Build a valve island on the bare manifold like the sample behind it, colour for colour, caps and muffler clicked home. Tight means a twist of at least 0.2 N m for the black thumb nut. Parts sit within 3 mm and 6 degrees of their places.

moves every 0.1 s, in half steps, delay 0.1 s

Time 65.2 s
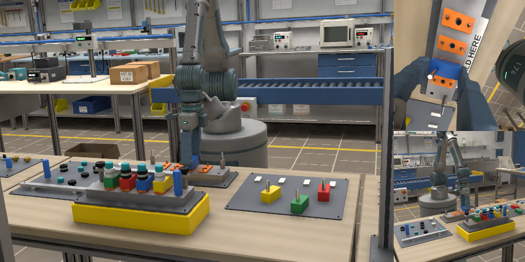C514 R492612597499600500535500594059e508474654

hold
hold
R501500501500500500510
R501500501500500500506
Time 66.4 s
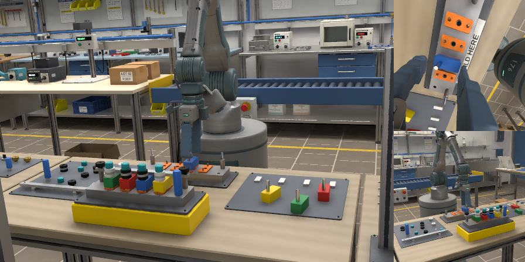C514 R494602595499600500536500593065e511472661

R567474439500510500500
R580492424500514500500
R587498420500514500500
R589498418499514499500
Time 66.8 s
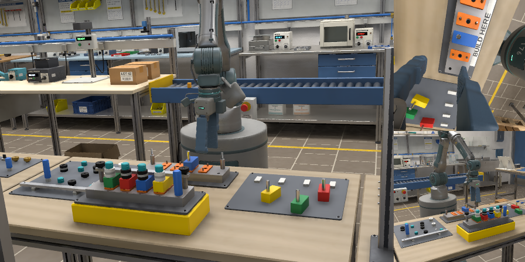C514 R510599580499600501544500590065e515474653

R590498417499516499500
R588498416497516497500
R590500417497514497500
R587500420499514499500
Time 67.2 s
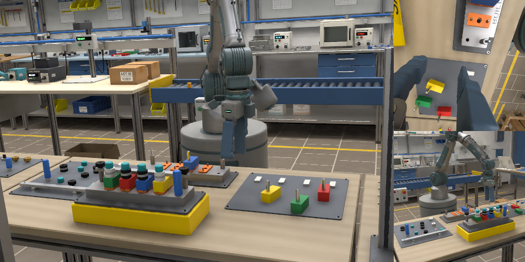C514 R529599562499600501554500584065e522480640

R584500420499514499500
R573510429497512497500
R559522445497508497500
R535532467499504499500
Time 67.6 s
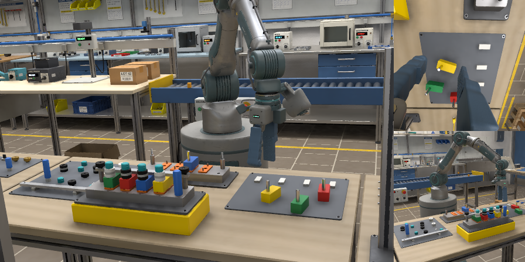C514 R545601547499600501561500579065e530489628

R515534487499502499500
R503522497
R499508501
hold
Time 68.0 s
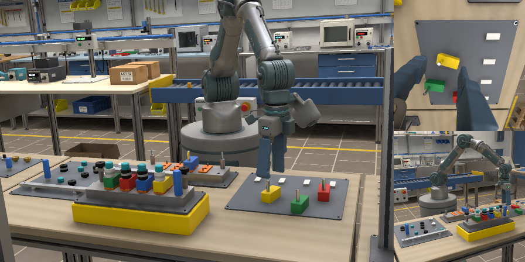C514 R548607545500600500561500579065e531492624

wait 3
R497496503
hold
R496496502
hold
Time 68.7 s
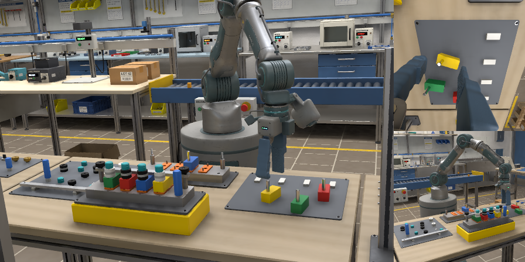C514 R547607545500600500561500579065e531492624

hold
hold
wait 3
R499516504
R499534504
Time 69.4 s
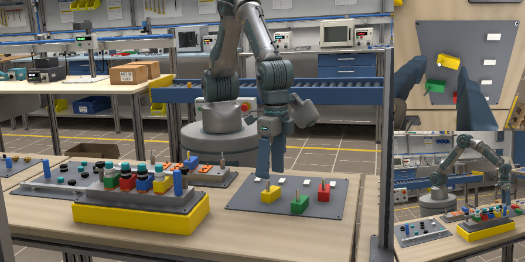C514 R547608545500600500561500579065e531493624

R500548503
R500548503
R500542503
R499528501
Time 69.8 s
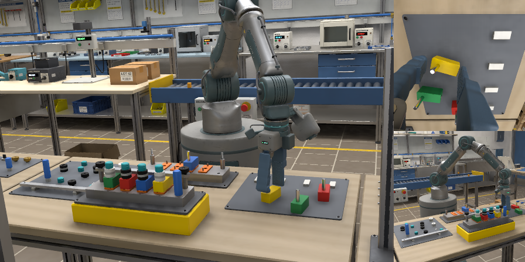C514 R547618545500600500561500579065e532497620

R497514500
hold
R497496503
hold
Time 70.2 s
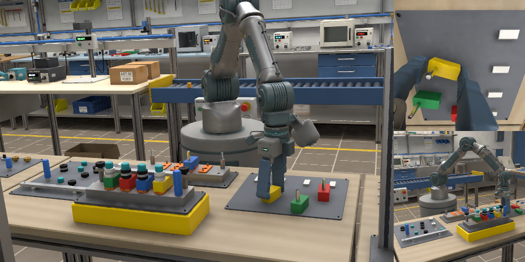C514 R547620545500600500561500579065e532498619

R499496501500500500486
hold
hold
hold
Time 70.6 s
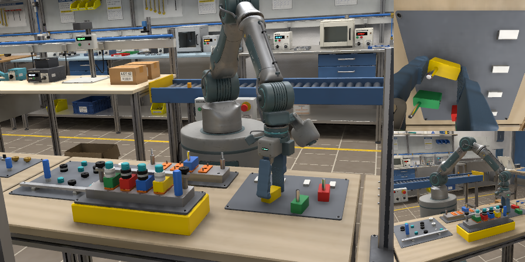C514 R547620545500600500561500579059e532498619

R499494504
R499476504
R496452504
R488428513499498499500
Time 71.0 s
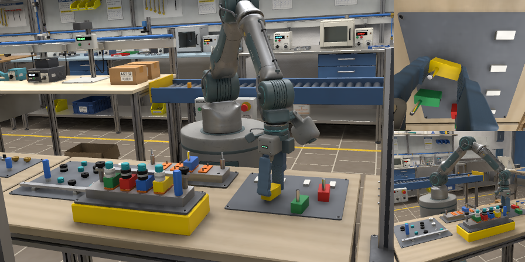C514 R547616545500600500561500579059e532495621

R477416525500496500500
R463422540500492500500
R451440553500488500500
R438458568500486500500
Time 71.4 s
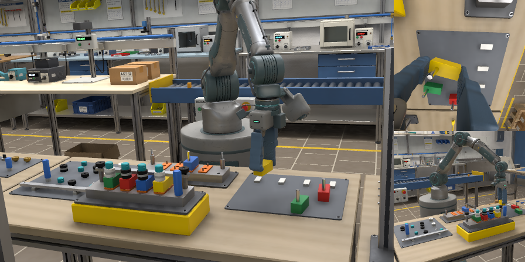C514 R540601553500600499557500582059e527485633

R423472581501486501500
R416482591501484501500
R415486593501484501500
R413488594501484501500
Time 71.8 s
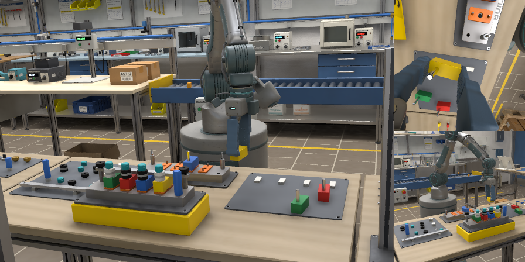C514 R523597571500600499547501588059e519476648

R415490593501484501500
R423502584501486501500
R434516572501488501500
R451540553501490501500
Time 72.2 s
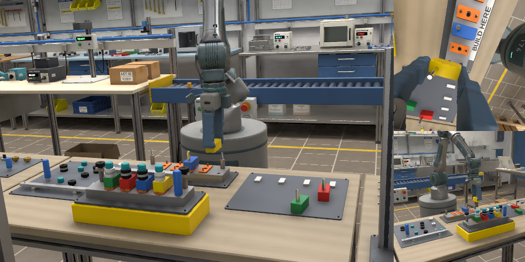C514 R506597588501600499537501593059e514472661

R469556537501494501500
R485554519
R495540509
R499520504
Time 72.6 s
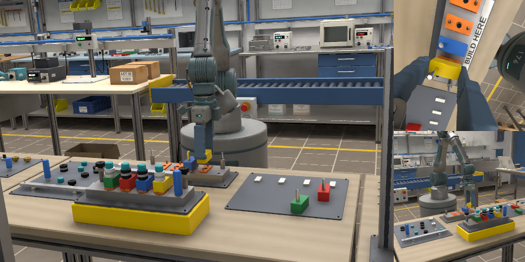C514 R502608593500600500535500594059e512473656

hold
hold
hold
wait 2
R501498501
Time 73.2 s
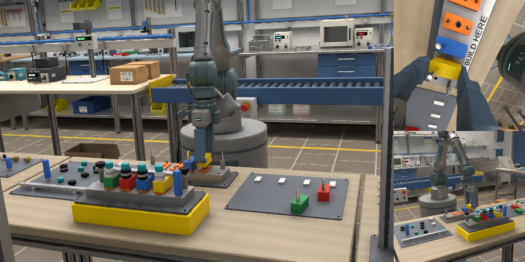C514 R502609593500600500535500594059e512473655

hold
R501498501
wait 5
R500498500
R503500500
R503502500
R501506501
